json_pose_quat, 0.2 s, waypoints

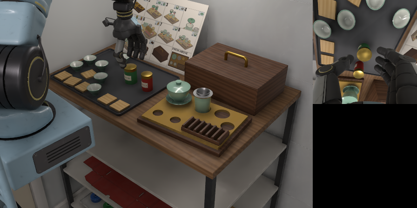R 676 375 114, 4 1 -100, 96 28 4, 63, tips 0 -44 176, 30 42 178, 0 42 178, -30 42 178. Base. Camera -198 -745 838, 56 62 -56, 73 -68 -3
{"arm": {"position": [0.676, 0.375, 0.114], "rotation": [0.013, 0.600, 0.800, 0.016], "gripper": 0.063, "thumb": [0.000, -0.044, 0.176], "index": [0.030, 0.042, 0.178], "middle": [0.000, 0.042, 0.178], "ring": [-0.030, 0.042, 0.178]}, "base": [0.000, 0.000, 0.000]}

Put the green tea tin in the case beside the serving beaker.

{"arm": {"position": [0.676, 0.375, 0.108]}}
